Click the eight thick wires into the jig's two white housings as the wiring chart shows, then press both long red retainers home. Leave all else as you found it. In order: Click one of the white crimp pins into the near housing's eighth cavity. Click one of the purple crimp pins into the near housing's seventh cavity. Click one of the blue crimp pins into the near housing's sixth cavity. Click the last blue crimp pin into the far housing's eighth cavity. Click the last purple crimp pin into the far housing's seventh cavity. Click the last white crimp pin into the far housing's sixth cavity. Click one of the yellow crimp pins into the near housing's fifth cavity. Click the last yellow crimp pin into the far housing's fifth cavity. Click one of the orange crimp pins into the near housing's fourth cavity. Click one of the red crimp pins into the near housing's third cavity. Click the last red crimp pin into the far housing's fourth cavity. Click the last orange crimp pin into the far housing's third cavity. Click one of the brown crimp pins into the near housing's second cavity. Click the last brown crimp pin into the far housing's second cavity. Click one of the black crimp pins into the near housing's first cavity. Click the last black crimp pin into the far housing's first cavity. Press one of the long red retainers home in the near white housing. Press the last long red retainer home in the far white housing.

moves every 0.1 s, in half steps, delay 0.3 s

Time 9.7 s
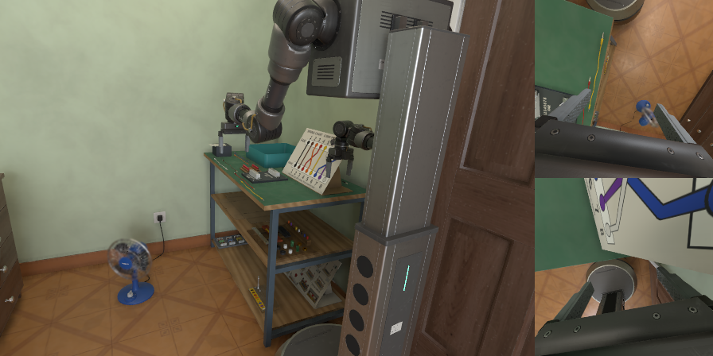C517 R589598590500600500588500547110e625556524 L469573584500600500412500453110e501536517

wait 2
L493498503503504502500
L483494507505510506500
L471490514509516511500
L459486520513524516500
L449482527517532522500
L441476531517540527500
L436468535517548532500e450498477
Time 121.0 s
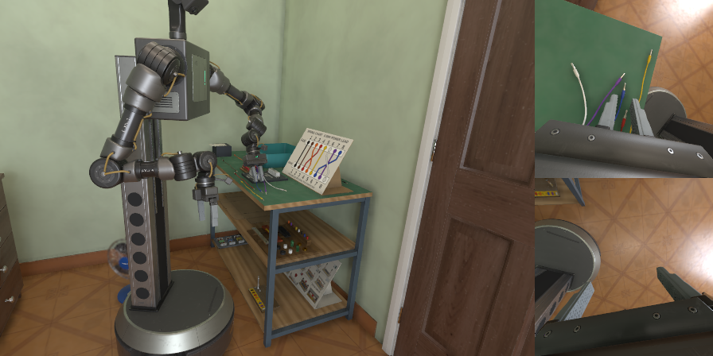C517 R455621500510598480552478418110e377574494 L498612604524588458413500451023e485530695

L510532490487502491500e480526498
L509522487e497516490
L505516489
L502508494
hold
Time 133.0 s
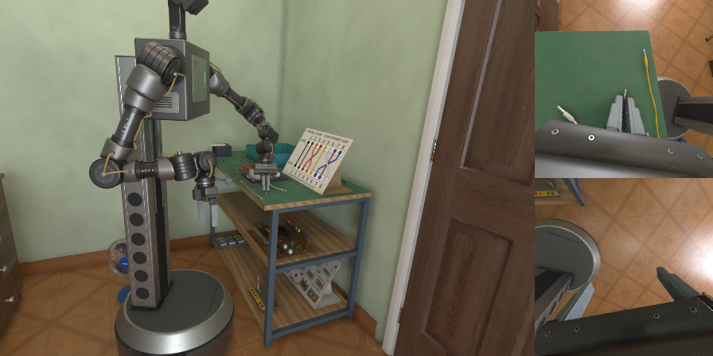C517 R455620500510598480552478418110e377575494 L506621596506586449401500489006e485539688

hold
hold
L496474519503486510500
L492444539507468522500
L490418559504440535500e496442551
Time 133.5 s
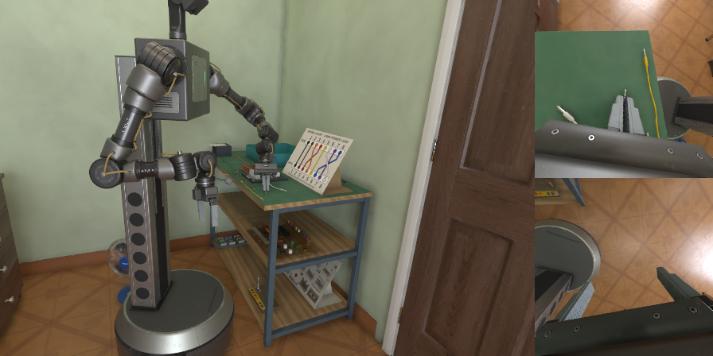C517 R455620500510598480552478418110e377575494 L506621596506586449401500489005e485539688

L486412571500420544500e483436562
L486410578495408548500
L486412581491404550500
L490418586488402551500
L493426589485402553500
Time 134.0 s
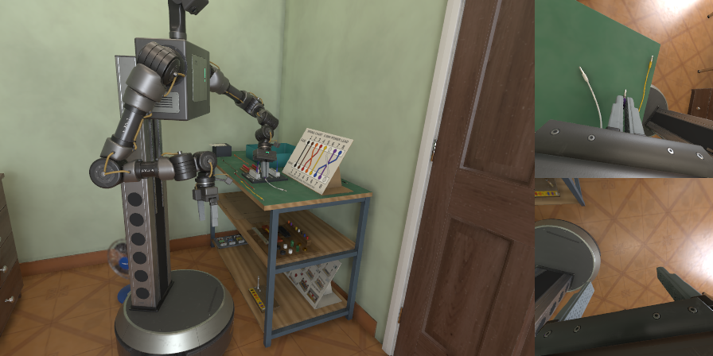C517 R455621500510598480552478418110e377574494 L504603611506588453424474441005e481526701

L500434593482402553500
L505444599480404552500
L511454601477406553500
L515462604475406553500
L519472602475406553500
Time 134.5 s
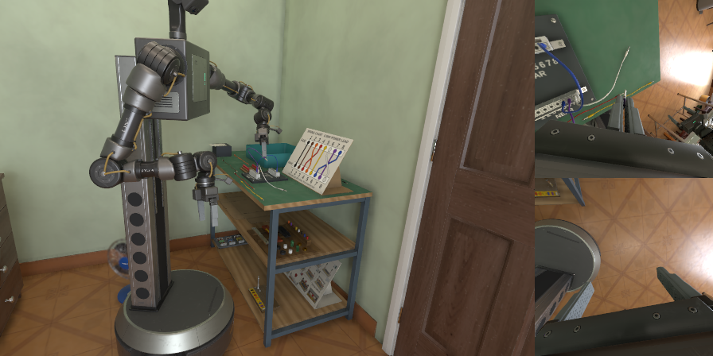C517 R455621500510598480552478418110e377574494 L503585634509585448510447416005e463511719

L524482598475406553500
L528498591473408552500
L533514585471408551500
L533532570474412547500
L533544553474416543500
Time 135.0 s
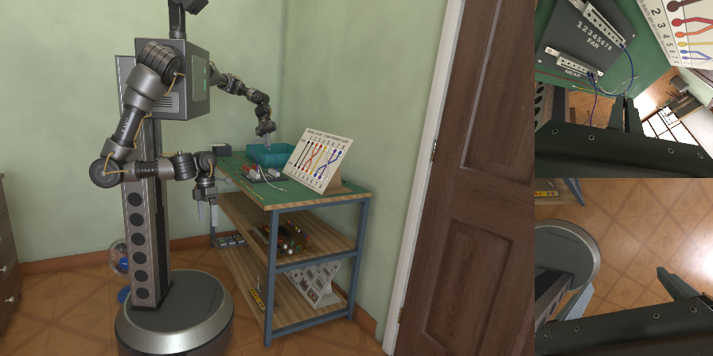C517 R455620500510598480552478418110e377574494 L509579659518578440585457469005e445500728

L528560520475422539500
L523572489477430533500e516534492
L520580458484444523500e528548485
L518576444490462510500e533554482
L512562452496480502500
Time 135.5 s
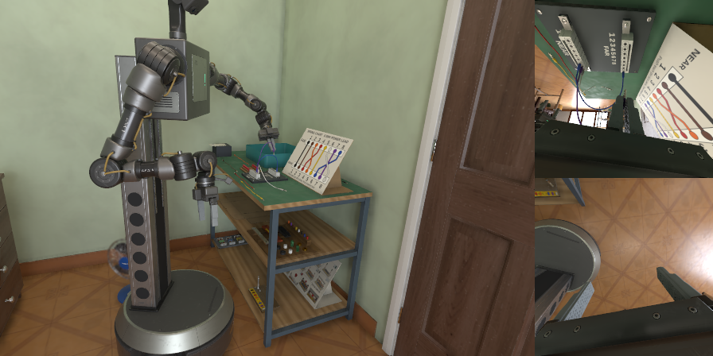C517 R455620500510598480552478418110e377574494 L516591668532574440591494541005e444504727

L506544475
L501524491
hold
hold
hold
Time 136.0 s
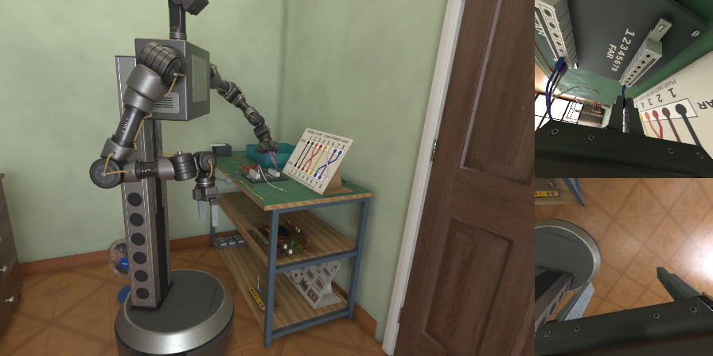C517 R455620500510598480552478418110e377575494 L519605660539573444582500557005e449514724

hold
hold
L501498498
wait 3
L500504500
L500510500500500503500
L500514500
L501512498
